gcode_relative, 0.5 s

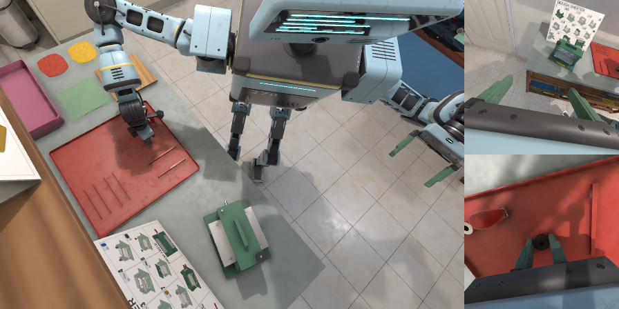R 224 -493 21, -1 0 -100, 70 72 -1, 29. L 367 368 352, 58 -52 -62, -67 -75 1, 110. Base. Camera 664 -170 947, -41 4 -91, -10 99 9

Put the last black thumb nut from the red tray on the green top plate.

T1 G91 G1 X41.4 Y10.2 Z36.2 A-6.8 B-5.9 C6.5 S0.0
